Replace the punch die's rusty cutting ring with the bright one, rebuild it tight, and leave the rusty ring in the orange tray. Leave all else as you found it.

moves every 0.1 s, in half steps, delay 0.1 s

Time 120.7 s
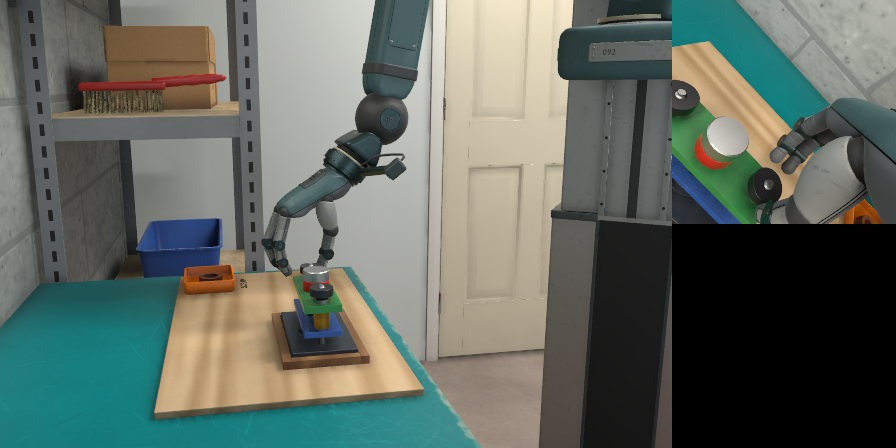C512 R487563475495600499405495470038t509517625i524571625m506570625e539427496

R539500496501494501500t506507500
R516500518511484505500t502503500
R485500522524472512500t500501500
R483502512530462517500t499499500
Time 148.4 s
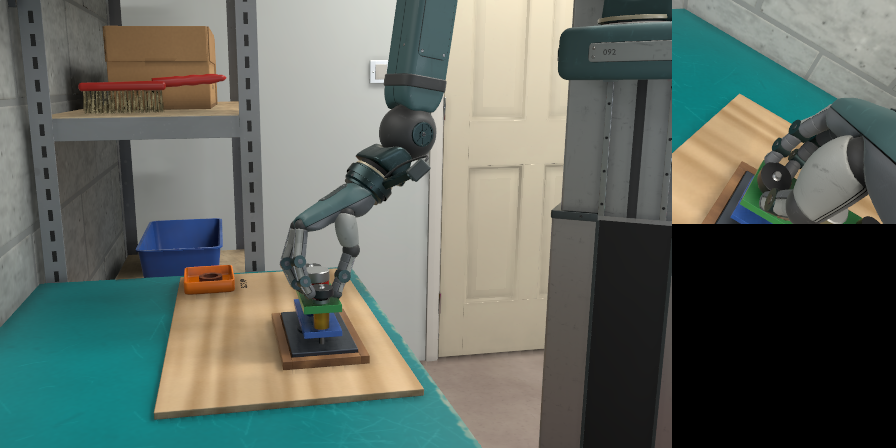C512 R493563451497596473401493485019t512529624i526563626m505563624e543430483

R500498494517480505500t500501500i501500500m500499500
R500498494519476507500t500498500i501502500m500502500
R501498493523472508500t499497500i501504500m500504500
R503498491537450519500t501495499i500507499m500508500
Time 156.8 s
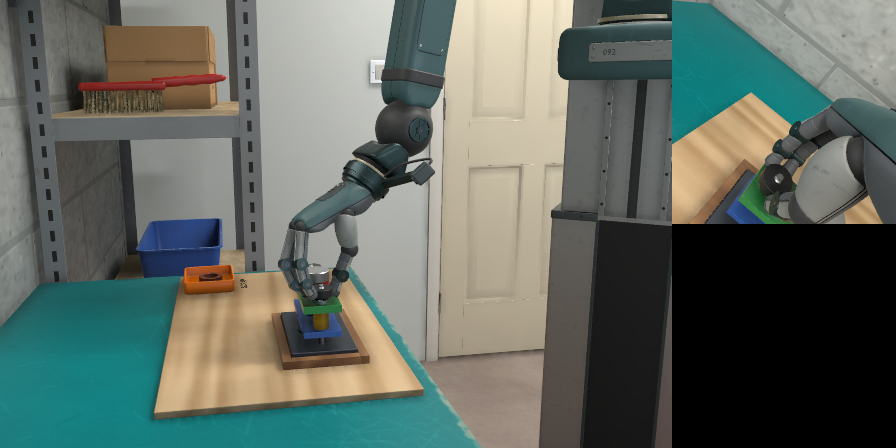C512 R493563451497598479403492477019t508529623i525562626m507564625e544430483

R499500501496506499500t520537482i495479491
hold
hold
R499498499507490504500t515529489i498483494m499486495
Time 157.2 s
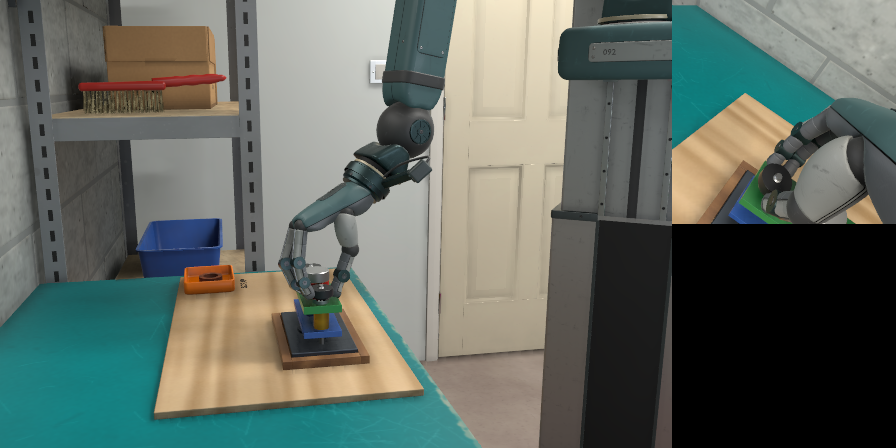C512 R493563451498597477402493480020t511528624i523564626m506564624e543430483

R500498497516480507500t505511498i499494499m500495499
R498498496519476507500t498499500i500501500m500501500
R500498494522472509500t497497500i499503500m501504500
R503500494532458516500t498496499i499505499m500505500
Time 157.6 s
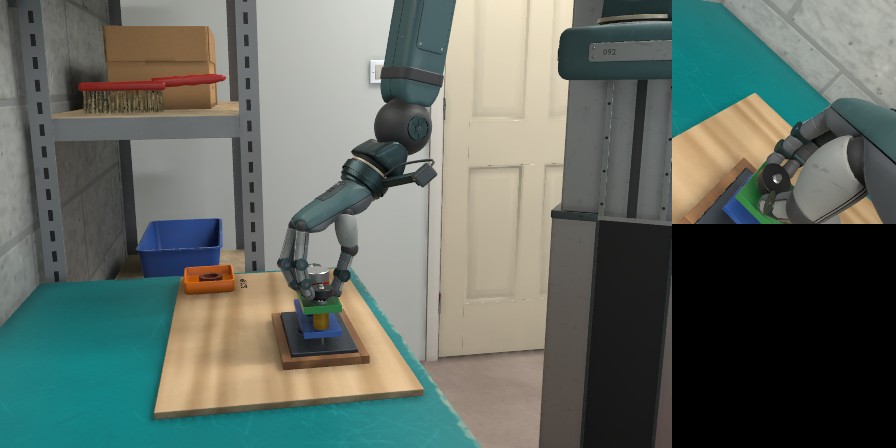C512 R493563450495599491408492461026t511525624i524566626m506566625e544429482

R505500494540444524500t501496499i500507499m500508500
R505502494543438533500t503497500i500504499m500504500
R508502494539440534500t504500501m500501501
R507502496525464523500
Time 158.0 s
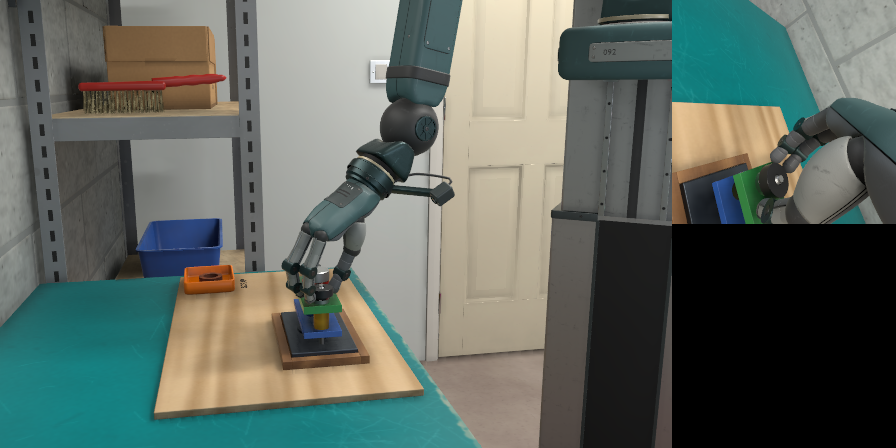C512 R493563450475596512432491427035t512522624i523571625m506572625e545429480

R503502500509488508500m500499500
R500500500t501501500
hold
Rt501506500i501496500m500495500
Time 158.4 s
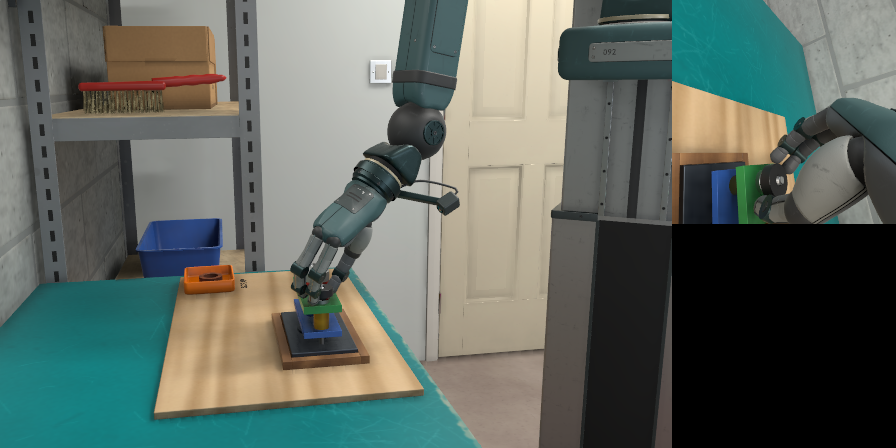C512 R493563450467593516440493420032t514523624i523571625m506571625e546429479

R501500501t501505500
R501500501t501500500i500496500m500495500
Rt500499500i500496500m500495500
Ri500496500m500500499
Ri500496500m500501500
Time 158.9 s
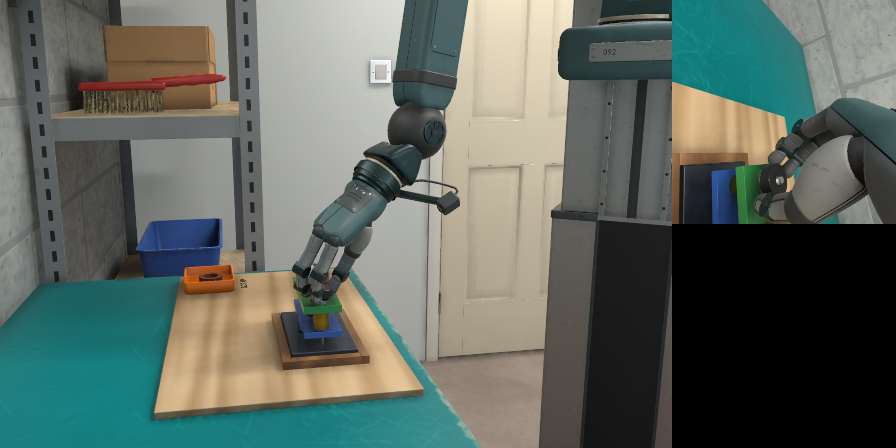C512 R494563450467593516440493420026t515524625i524565625m506566625e546429479

Rt501509498i499498499m500496498
Rt502523493i498491497m500488496
Rt503528490i498488495m499486494
Ri498487496
R500500500499502499500t502526491m499487495
R500498500494508495500
R497498500491516489500
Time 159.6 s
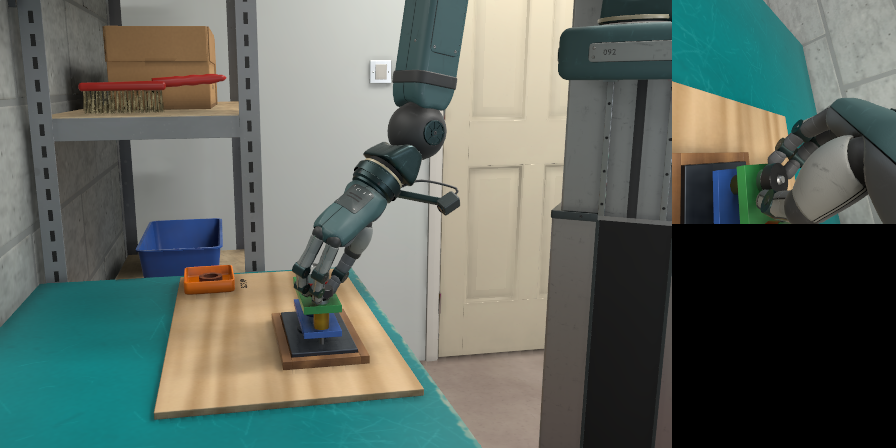C512 R494563450468593516440493421022t515528624i524565625m506565625e546429479

R496498502488520486500
R496498502487520488500
R496498502487520488500t505529489i498486495m500484493
R497498503486522489500t507532487i498485494m500483492
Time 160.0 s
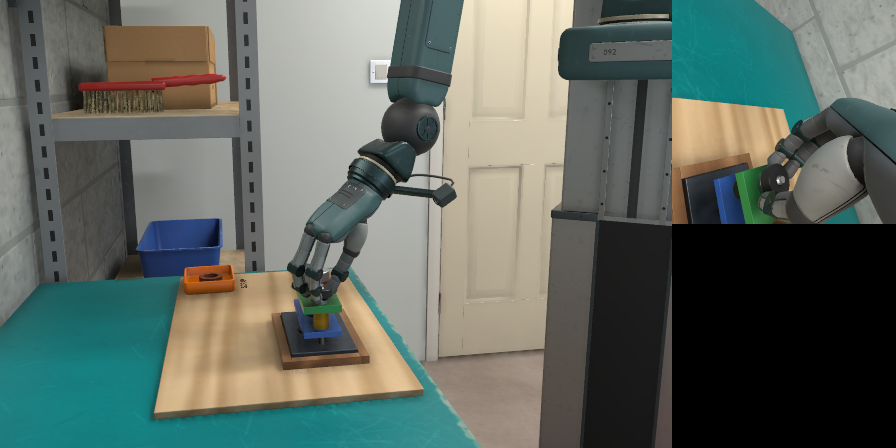C512 R494563450480597510428492431021t512528624i524564625m506565625e545429480

R497498503486522489500t508536485i498483494m499481492
R497498503487520490500m499481491
R496498504487520490500t510536484i497485494
R497500506486522492500t512536484
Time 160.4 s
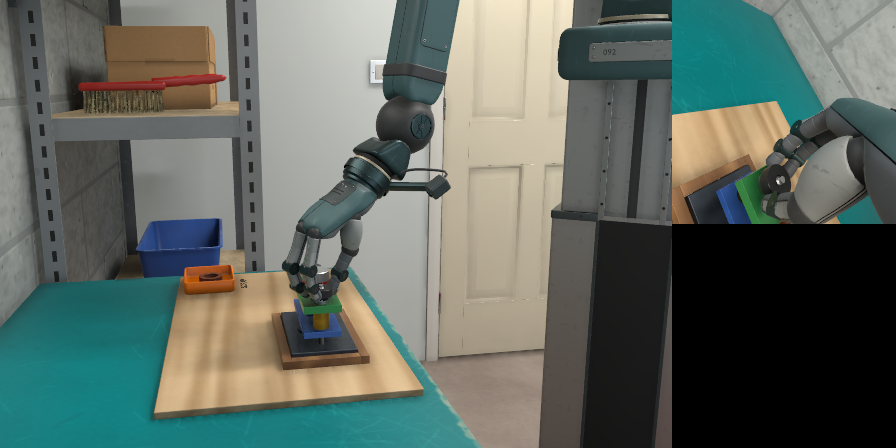C512 R493563450489599502417492444020t509528624i525562625m507565625e545428481

R497500506484522491500
R497500506486522492500
R497500506484522493500t515536485m496479491
R497500506484522493500
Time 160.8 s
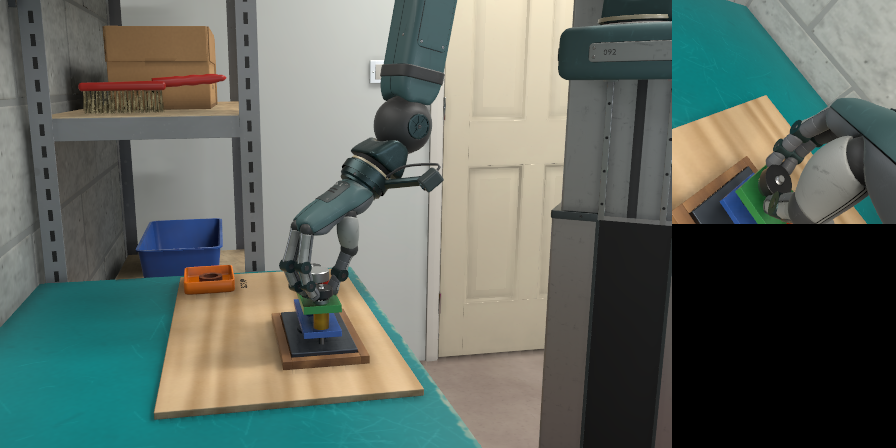C512 R493563450494600492409492459020t507529623i525562624m509565625e544429482

R497500506484522493500t517535484i496485494
R497500506484520493500
R499500504490514496500
Rt518535484i496483493m501481491
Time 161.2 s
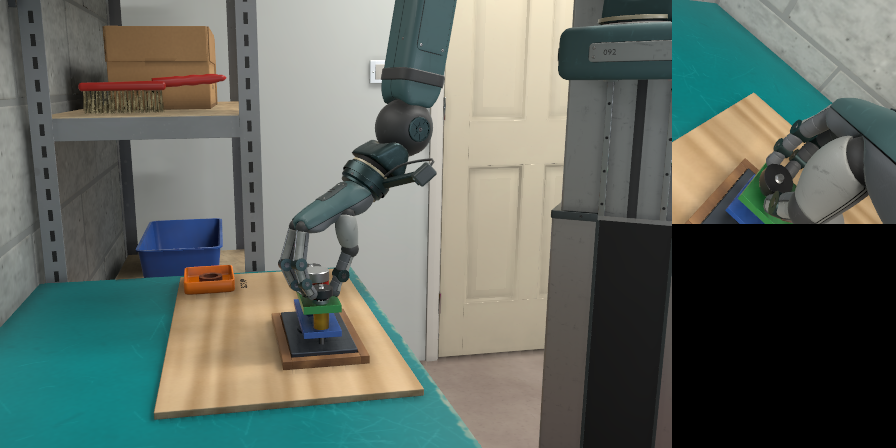C512 R493563450498598482404493473019t508529623i525563625m504564625e544429482

hold
hold
R500498500507490504500t509519494i498491497m499490496
R500498497516480507500t499500500i500499500m499500500
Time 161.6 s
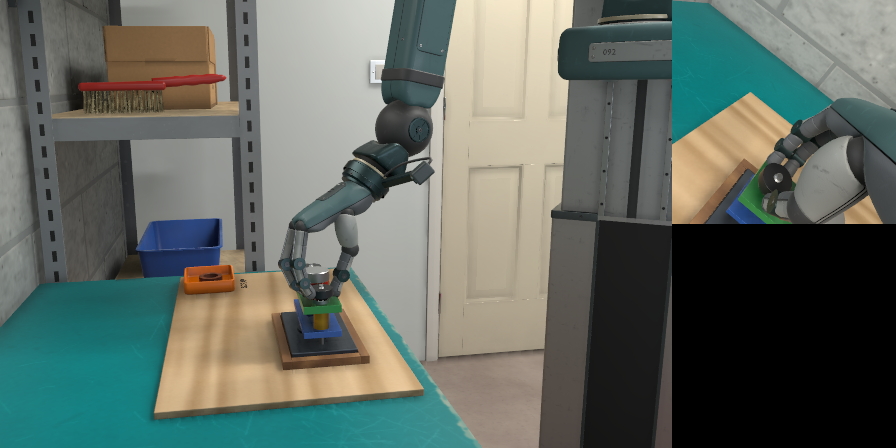C512 R493563451498598482404493474020t510529623i524564625m506564625e544429483

R501500496520476508500t498498500i501501500m499502500
R501500496522472509500t499497500i500503500m499504500
R503500497527462515500t501495500i500505500m500506500
R504500496535450524500t504496500i499505500m501506500
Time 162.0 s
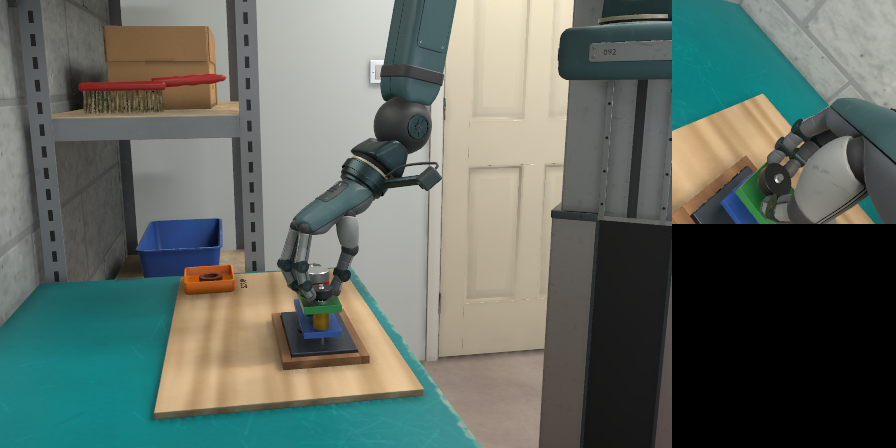C512 R493563450493600497412492452027t509525624i524567625m505567625e545428481

R507500496538444530500t505498500i500502500m501502500
R508502494533448532500
R504502496520468522500m501499500
hold
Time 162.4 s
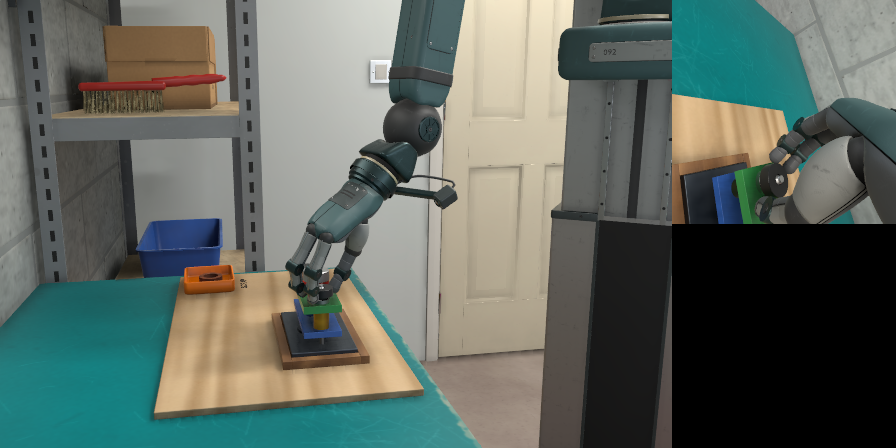C512 R494563450471595514436492423033t514523624i524570625m506571625e546429479

hold
Rt501501501
Rt501503501i499495500m500496500
hold
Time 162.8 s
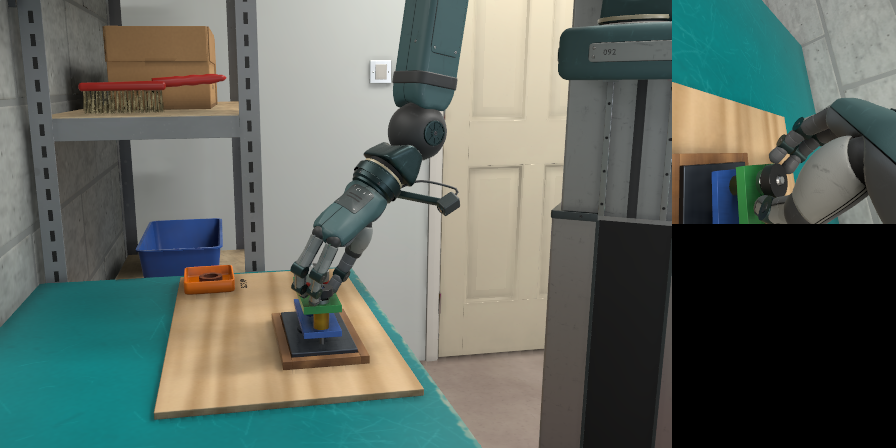C512 R494563450467593516440492420031t515524624i524569625m507570625e546430479

Rt500505500m500496500
Rt500501500i500495500m500496500
Ri500501500m500496500
Rt501508498i500497499m500498499
Rt502524493i499491497m499492496
Rt504536486i498483494m499486493
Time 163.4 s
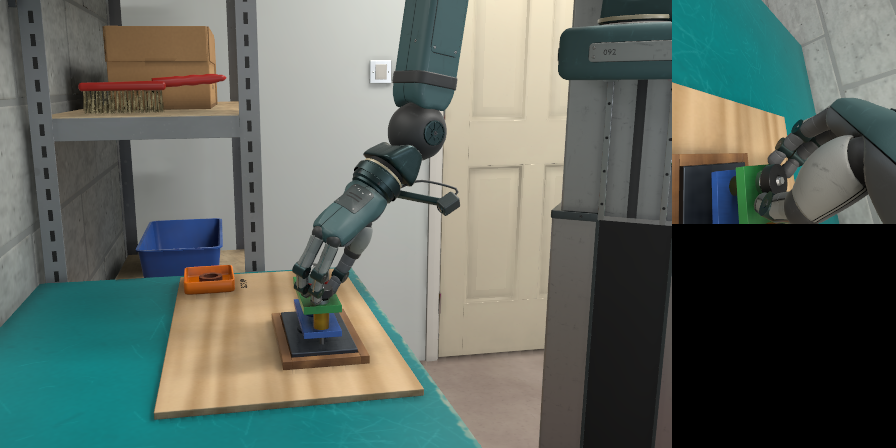C512 R494563450467593516440492420023t515527624i524565625m506565625e546430479

Rt504537484i497482494m499483493
Rt505537484i497481493m499483492
Rm499482492
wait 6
R499498499496508493500
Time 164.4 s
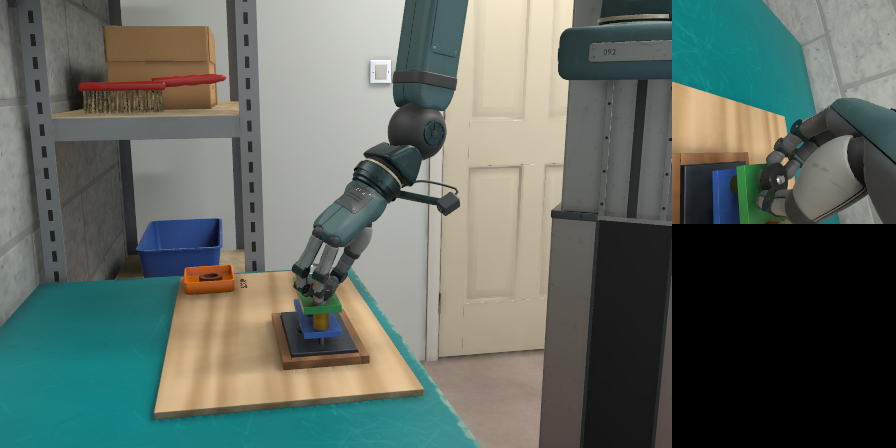C512 R494563450467593516440492420021t514528624i525564625m506564625e546430479

R497498500490516488500
R497498500487520488500
R497498500487520488500
R496498502487520488500t508537483
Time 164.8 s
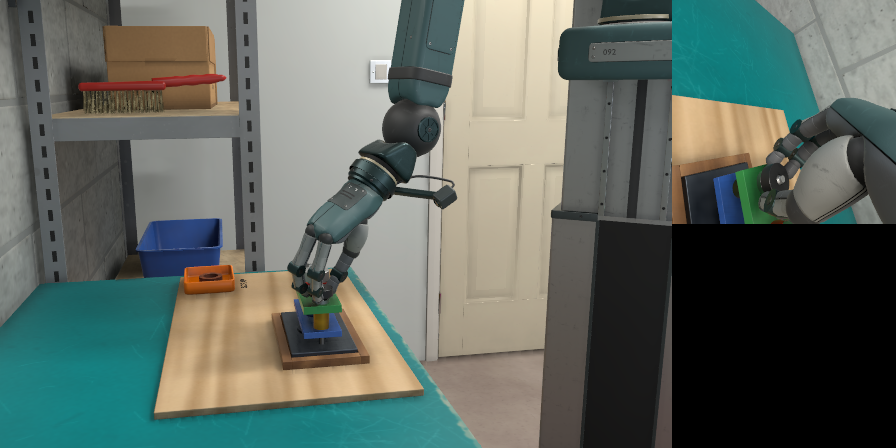C512 R494563450478597511429492430020t512528624i525563625m505564624e545429480

R496498502487520488500
R496498502486520489500
R496498502486522489500t512537483
R496498502484522491500
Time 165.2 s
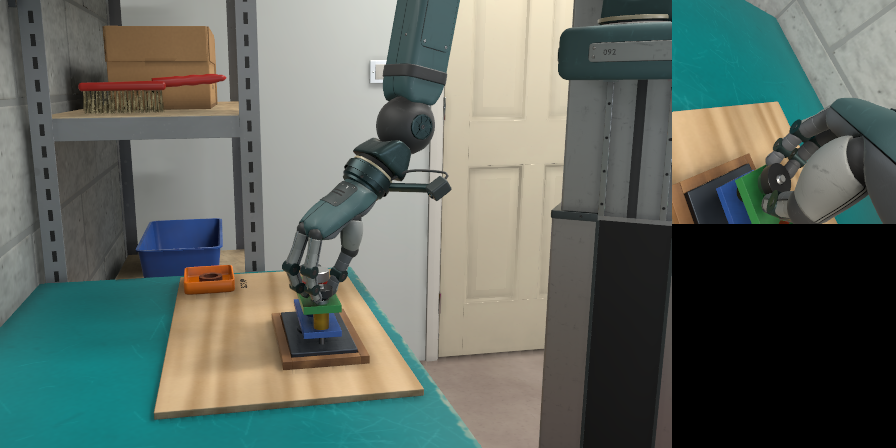C512 R494563450488599504418492443020t509529624i525562625m506565624e545429481

R496498504486522492500
R496498504486522492500
R496498504486522492500t514537483i495483493
R496498504484522493500
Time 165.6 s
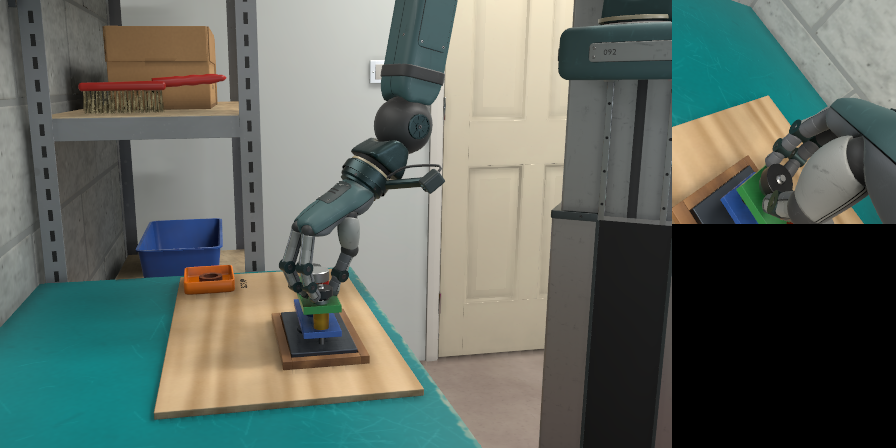C512 R494563450495600494410492457020t509529624i525562625m506565625e544429481

R497498506484522493500
R497500506483522495500t517537483
R497500506483520495500
R497498506490514496500
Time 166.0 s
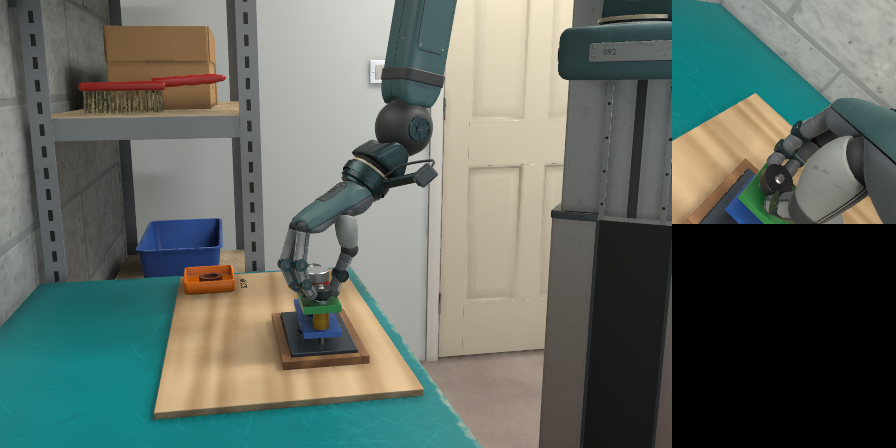C512 R493563450497599484405492470020t508529623i524563625m506565624e544429482

R497500503t519537483i497481493
hold
Rt520537483i496481492
Rt516529489i496485494m500487494
